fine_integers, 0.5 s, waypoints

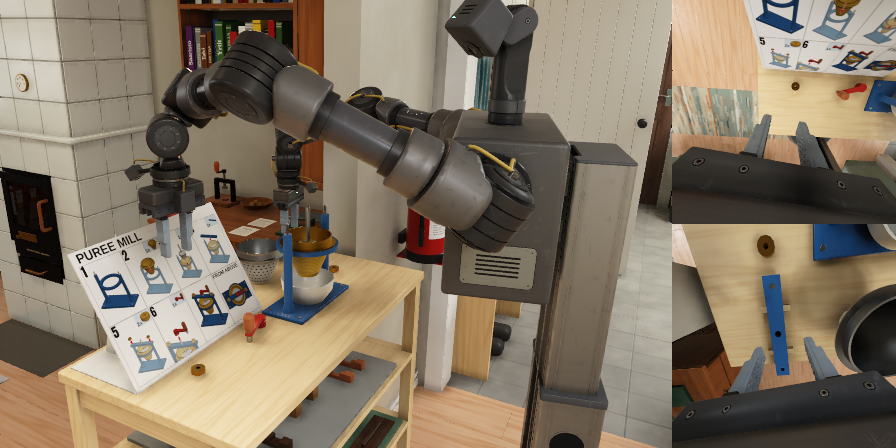R 622 -470 123, -1 0 -100, 12 99 0, 55. L 619 188 296, 0 0 -100, -40 -92 0, 36. Base. Camera 87 1092 680, 23 -92 -32, -97 -25 1
62172,-47040,12263,-1844,-31296,-17,5454,61871,18763,29579,-30743,6359,-16,3556,0,0,0

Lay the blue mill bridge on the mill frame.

62963,-48685,7211,-3954,-31180,-31,5454,61845,18792,29585,-30747,6361,-9,3556,-2,0,-2
